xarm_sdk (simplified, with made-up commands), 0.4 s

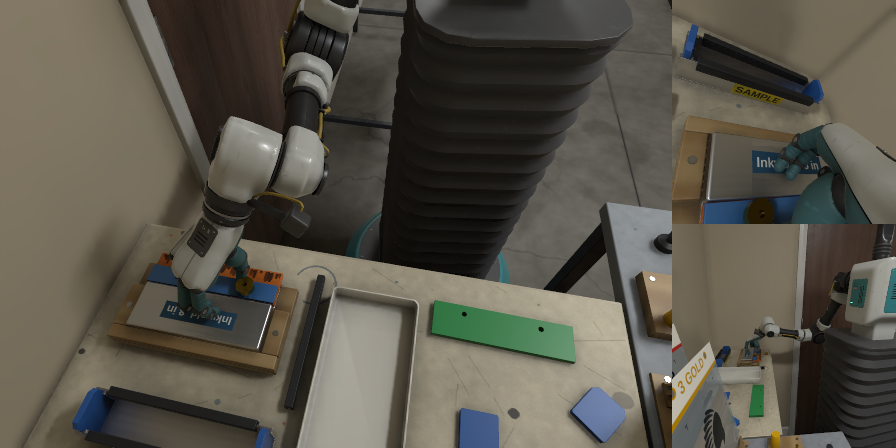R 453 -427 53, 0 0 -100, 78 -62 0, 46, tips 10 11 124, 24 73 125, 6 73 125, -10 40 66, -22 40 59. Base. Camera 709 -241 610, -57 -5 -82, -6 100 -2
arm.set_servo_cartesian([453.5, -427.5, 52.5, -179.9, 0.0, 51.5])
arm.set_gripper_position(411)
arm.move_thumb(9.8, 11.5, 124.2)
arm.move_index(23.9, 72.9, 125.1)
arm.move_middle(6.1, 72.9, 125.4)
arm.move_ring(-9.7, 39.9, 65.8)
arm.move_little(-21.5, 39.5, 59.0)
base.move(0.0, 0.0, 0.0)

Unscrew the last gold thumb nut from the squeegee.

arm.set_servo_cartesian([475.4, -400.2, 52.4, -180.1, -0.1, 51.4])
arm.set_gripper_position(259)
arm.move_thumb(18.2, 28.9, 123.8)
arm.move_index(23.9, 73.4, 124.8)
arm.move_middle(6.1, 72.8, 125.4)
arm.move_ring(-9.7, 39.9, 65.5)
arm.move_little(-21.5, 39.6, 58.6)
